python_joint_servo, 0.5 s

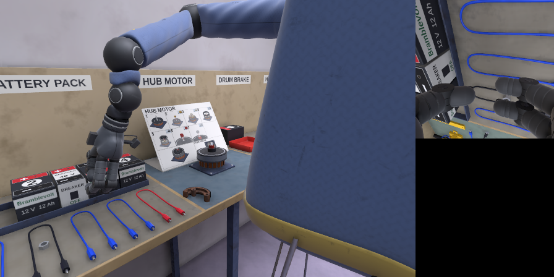R joints 101 12 -112 123 -60 -27 32, 628 138 115, 37 25 -89, -90 32 -29, 23, tips 0 -23 158, 15 22 160, -15 22 160. Torso joints 713. Base. Camera 41 414 386, 56 -79 -25, -82 -57 -2
arm.servo_j([1.755, 0.218, -1.954, 2.138, -1.050, -0.474, 0.555])
arm.gripper.move(0.023)
arm.move_thumb(0.000, -0.023, 0.158)
arm.move_index(0.015, 0.022, 0.160)
arm.move_middle(-0.015, 0.022, 0.160)
torso.move(0.713)
base.move(0.000, 0.000, 0.000)

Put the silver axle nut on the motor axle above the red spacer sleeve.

arm.servo_j([1.714, -0.061, -1.928, 1.702, -1.149, 0.001, 0.381])
